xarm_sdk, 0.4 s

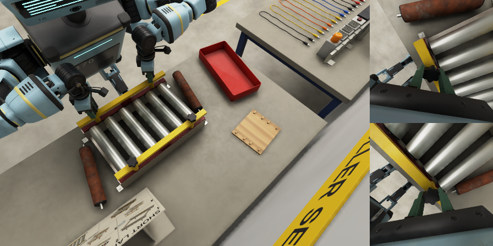R 335 -146 951, 0 0 -100, 88 -47 0, 34. L 335 143 951, 0 0 -100, 80 -60 0, 34. Base. Camera 923 -191 1716, -35 34 -87, 65 76 3
right.set_servo_cartesian([334.9, -146.1, 950.8, -180.0, 0.1, 61.8])
right.set_gripper_position(259)
left.set_servo_cartesian([335.1, 143.4, 950.8, 180.0, -0.3, 52.8])
left.set_gripper_position(260)
base.move(0.0, 0.0, 0.0)

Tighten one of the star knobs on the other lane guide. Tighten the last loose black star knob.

right.set_servo_cartesian([334.9, -146.1, 949.8, -179.9, 0.1, 43.6])
right.set_gripper_position(181)
left.set_servo_cartesian([335.1, 143.4, 950.8, 180.0, -0.3, 34.7])
left.set_gripper_position(181)
base.move(0.1, 0.0, 0.0)
